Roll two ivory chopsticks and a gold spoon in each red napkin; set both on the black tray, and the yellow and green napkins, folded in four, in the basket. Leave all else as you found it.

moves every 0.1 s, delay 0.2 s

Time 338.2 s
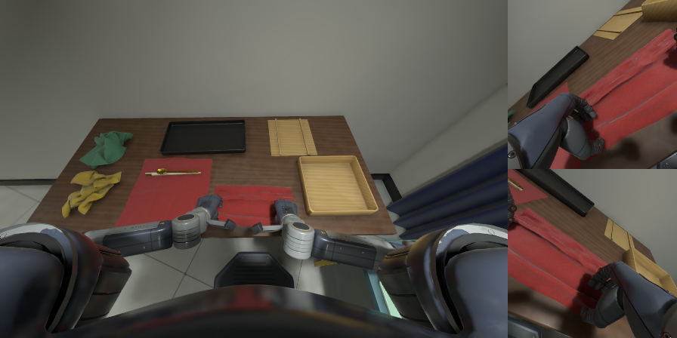C558 R524663300495600502505499600041t515519624i521573625m504576625r487574622l473576609e603614258 L466663305503600501495502400040t515481624i521427625m504426625r488426622l472423610e387599261 E500557

R500501499t500503500i500498500m500498500 Lt500496500i500503500m500503500
Rt499500500i500501500m500498500 L500501499t500501500i500499500m500501500
R500502499 L500503499
R500504499 L500504499
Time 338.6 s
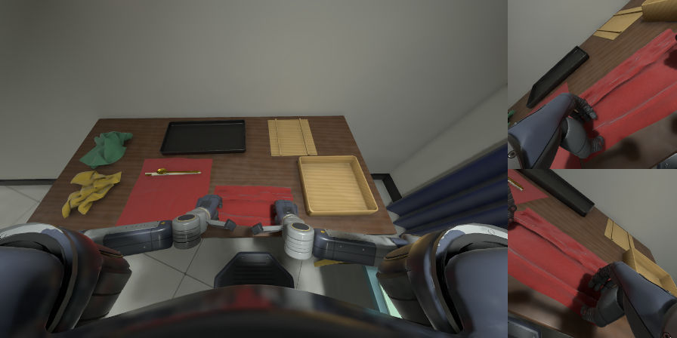C558 R524663300495600502505499600036t516521624i521571625m504574625r487573622l473575609e603613261 L466663305503600501495501400035t515478624i521429625m504427625r488426622l472425610e387598261 E500557

R500506499 L500506499
R500507499 L500507499
R500507499 L500506499
R500505499 L501505499
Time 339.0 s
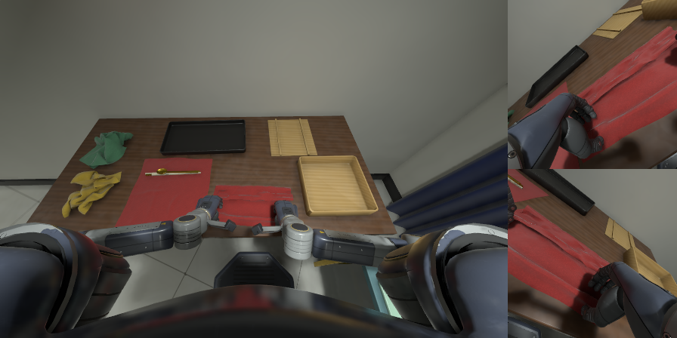C558 R524665300495600502505499600037t515521624i521572625m504573625r487573622l473575609e603613261 L466665305503600501495502400036t515479624i521428625m504427625r488426622l472425610e387599261 E500557

hold
hold
Rt501499500
Lt501501501
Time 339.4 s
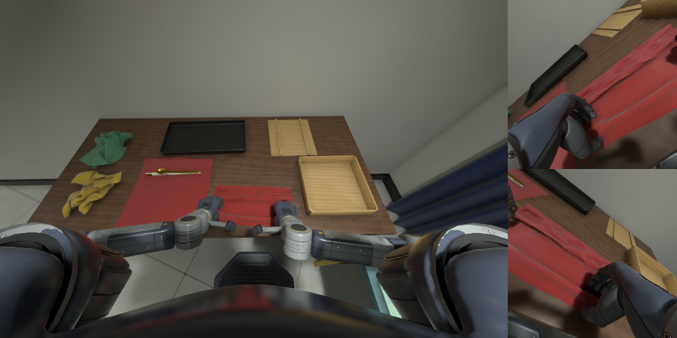C558 R523666300495600502505498600036t514522624i521572625m504573625r487573622l473575609e603613262 L466666305503600501495501400036t514478624i521428625m504427625r488426622l472425610e387599262 E500557

Rt501502500i500498500m500498500r500498500l499498500 Lt501498501i500502500m500502500r500503500l500502500
Rt501504500m500499500r500494500l499494500 Lt501497500m500501500r500506500l500506500
R501503500t501508499i500496499m500498500 L499504500t501492499i500505500m500502500r500506500
Rt501510499i500495499m500498500r500496500l500496500 Lt502490498i500506499m500503499r500505500l500504500
Rm500498500l500498500 Ll500502500
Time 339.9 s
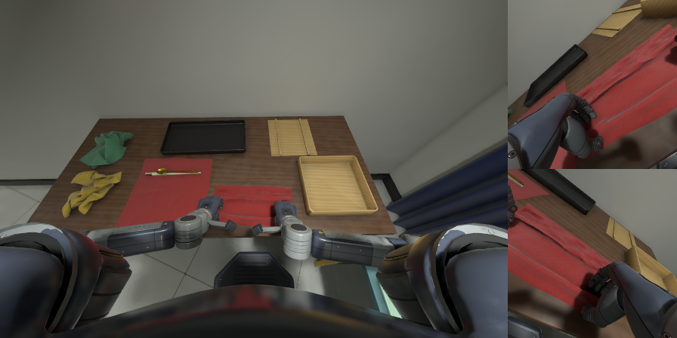C558 R523666300495600502505499600035t515522624i521571625m504571625r487570622l472573609e603613262 L466666305503600501494501400034t514478624i521429625m504429625r488430622l472428610e387599262 E500557

Rt500506499i500497500m500498500r500498500l500498500 L500504501t501493499i500504499m500503500r500503500l500503500
R501503500t500504499i500497500m500497500r500497500l500497500 L500503500
Rt500503499m500497500l500497500 Lt500497500i500502500m500502501l501502500
Rt500502500i500498500r500498500l500497500 Li500502500m500502500r500502500l501502500
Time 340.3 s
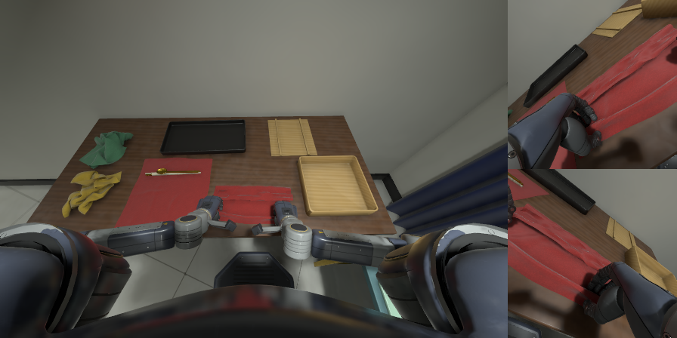C558 R524666300495600502505498600021t516532623i521566624m504569624r487566622l472568609e603613261 L466666305503600501495502400020t516468622i521435624m504432624r488435622l472432610e387599261 E500557

R500502499t500502500i500498500m500498501r500498500 L500503499t500498500i500503500m500502500l500502500
R500502499t500502500i500498500l500498500 Lt500497500r500502500l500502500
R500502500t500502500i500498500m500498501r500498500 L500503500i500503500m500502501r500502500l500502500
Rt500502500i500498500r500498500l500498500 Lt500498500r500502500l500502500
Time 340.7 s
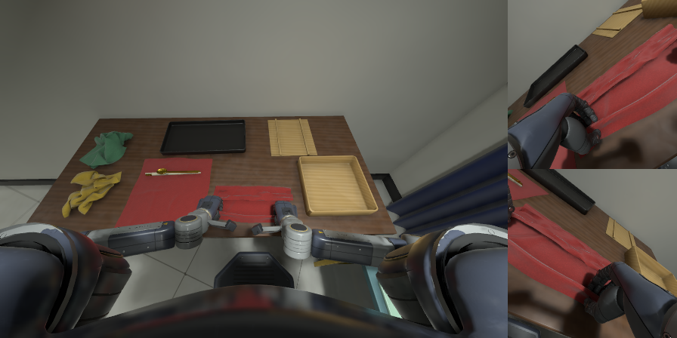C558 R524667301495600502505498600015t516535622i521563624m504566624r487563622l472565609e603613261 L466666305503600502495502400015t516466622i521437624m504435624r488437622l473435610e387599261 E500557

Rt500502500i500498500m500498501r500498500l500498500 Lt500498500i500502500m500502501r500502500l500502500
Rt500502500i500498500r500498500l500498500 L500503499t500498499i500503499m500502500r500503500l500502500
Rt500503499m500498500r500498500l500498500 Lt500498499l500502500
Ri500498499m500498500r500498500l500498500 Lt500498500i500502500l500502500
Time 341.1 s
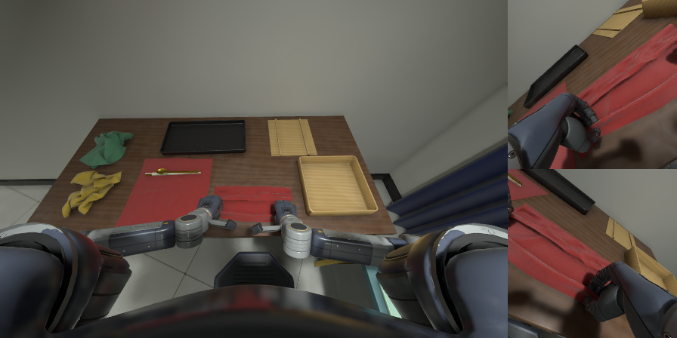C558 R524667301495600502505498600010t516537622i521561624m504563624r487561622l472562609e603613261 L466666306503600502495502400009t516463622i521440624m504437624r488440622l472438610e387599261 E500557

Rr500498500l500498500
Ri500498500 Lm500500501
Rt500501500 Lt500498500i500502500m500501501r500502500l500501500
Ll500502500
Rm500499501r500499500 Lm500502500
R500502499t500502500l500499500 Lt500498499i500503499r500502500l500502500
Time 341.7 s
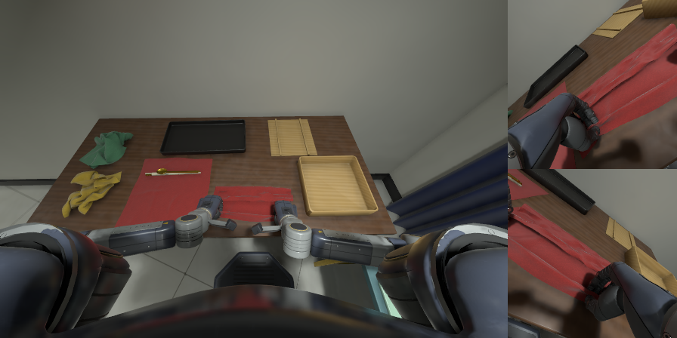C558 R524667301495600502505498600005t516540622i521558624m504561624r488558622l472559609e603613261 L466667306503600502495502400003t516460622i521442624m504440624r488443622l472441610e387599261 E500557

Ri500499500
Ri500498500r500499500l500499500
Rt500502500m500499501l500499500 Li500502500
Rr500499500l500499500
Rt500503499i500498499m500499500r500499500l500499500
Ri500498499m500499500r500498500l500498500
Lm500501500
L499502498
R500499499 L499500499
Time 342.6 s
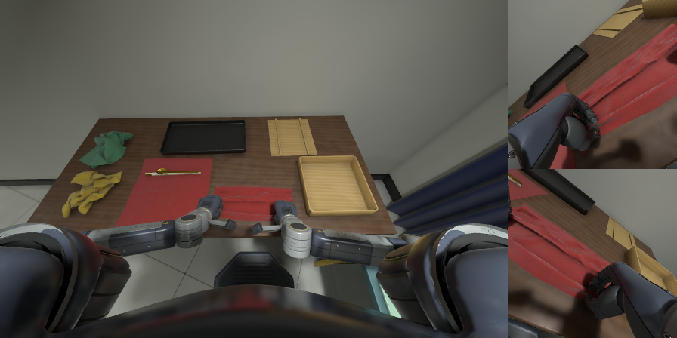C558 R524667301495600502505498600000t516541622i521556624m504558624r488554622l473556609e603613261 L466667306503600502495502400001t516458622i521444624m504442624r488445622l472443610e388599261 E500557

R500497499 L500498499
R500493500 L500494500t500498500i500502499
R500489502 L500490501
R501487504 L500489504
R501487507 L501489506r500501500l500501500
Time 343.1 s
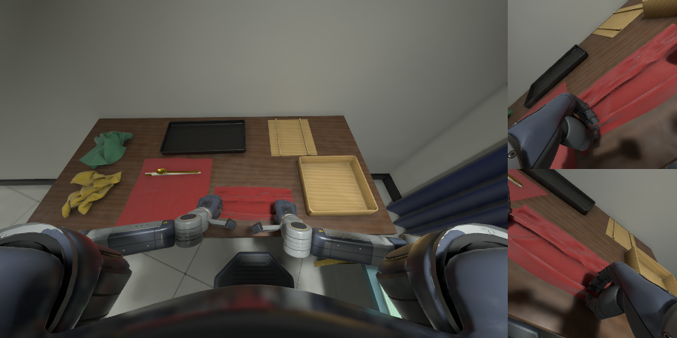C558 R524665301495600502505499600000t516542622i521556624m504558624r488554622l473556609e603613261 L466665306503600501495502400000t516458622i521444624m504443624r488445622l472443610e387599261 E500557

R502486511 L501488509
R502485513 L501488511
R502484514 L501488513
R503483516500499500500 L501488514499499499500
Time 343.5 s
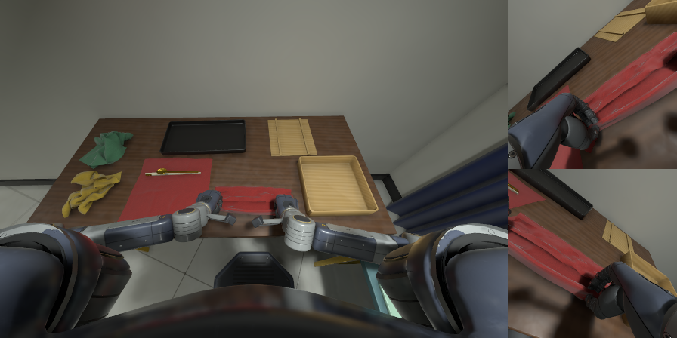C558 R524659305495600502505499600000t516542622i521556624m504557624r488554622l473556609e603613261 L466661309503600501495501400000t516458622i521444624m504443624r488446622l472444610e387598263 E500557

R503482518 L502488516
R502483519500498500500 L502489517500498499500
R502487519 L501491517
R503491519500499500500 L502492517500499499500
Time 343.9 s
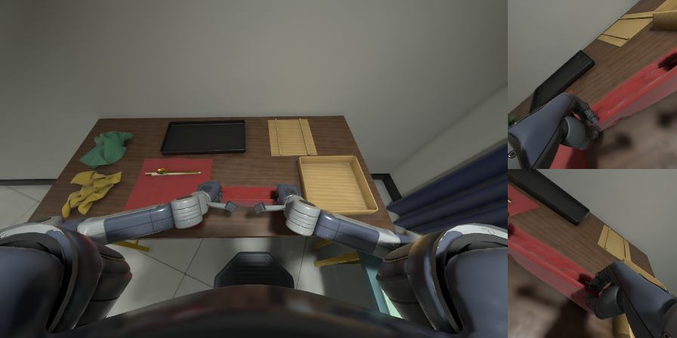C558 R525652312495600501504499600000t516542622i521556624m504557624r488554622l473556609e602614262 L467655315504600500496500400000t516458622i521444624m504443624r488446622l472444610e388597266 E500557

R503495518 L502494517
R502498518 L502496517e504497513
R502499518 L502497516
R502500518 L502497517
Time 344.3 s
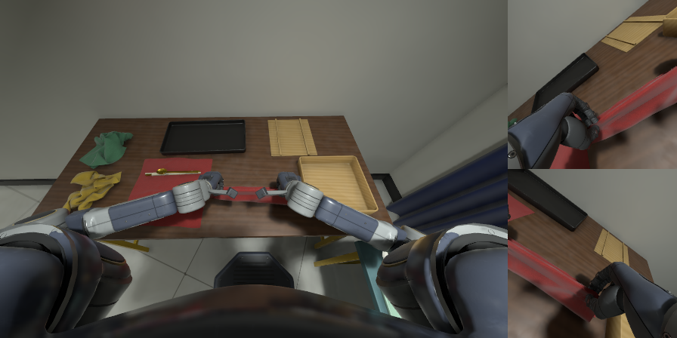C558 R526648320495600500502500600000t516542622i521556624m504557624r488554622l473556609e600615265 L468652323505600500497500400000t516458622i521444624m504443624r488446622l472444610e389598270 E500557

R502500518 L502497517
R502499518 L502498516
R502499517 L501498515
R502500517500500500500 L501499515
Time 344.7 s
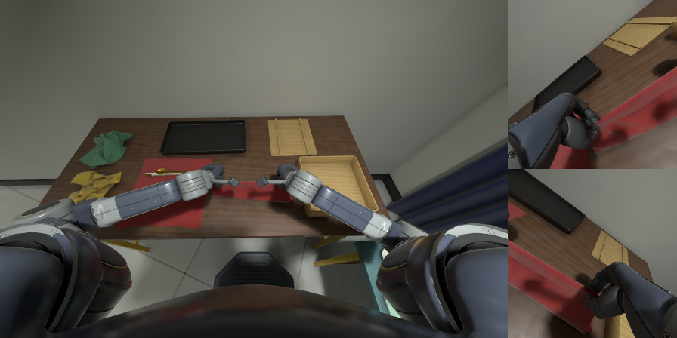C558 R527648329495600501503500600000t516542622i521556624m504557624r488554622l473556609e598615268 L468651331505600500497500400000t516458622i521444624m504443624r488446622l472444610e391597275 E500557

R502503517499500500500 L502501515499499500500
R502506518497500500500 L502504516497499500500e507496515
R502509518496499500500 L502507516496499500500
R502511518495499501500 L501509516495499500500
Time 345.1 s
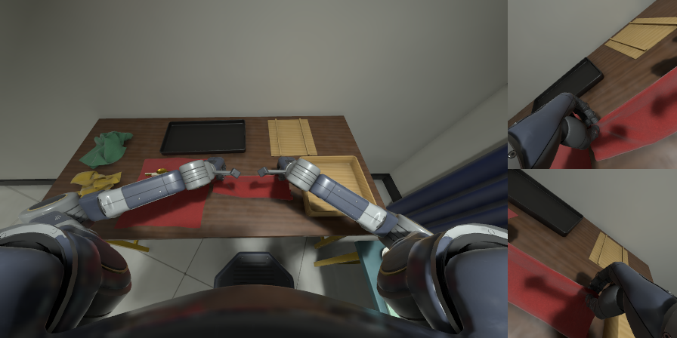C558 R527648336495600500502500600000t516542622i521556624m504557624r488554622l473556609e597614272 L469651337505600500497500400000t516458622i521444624m504443624r488446622l472444610e393597279 E500557

R501509514496499501500 L501508512495499500500
R501506509497499500500e499494511 L501505508497499500500
R501503504
L500500500500500500500
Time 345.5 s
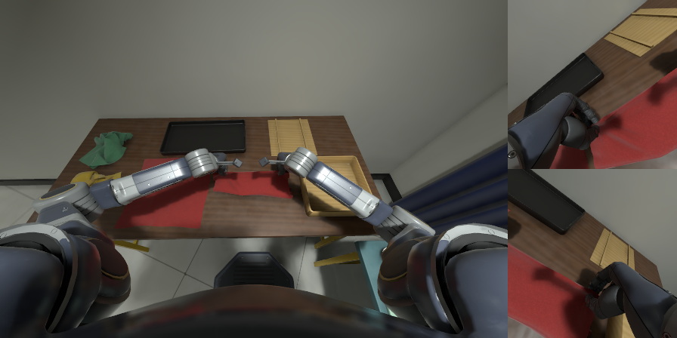C558 R528652343494600493501507600000t516542622i521556624m504557624r488554622l473556609e595613277 L469654344505600493499493400000t516458622i521444624m504443624r488446622l472444610e397595285 E500557

R500500498
hold
hold
R500500499499500500500
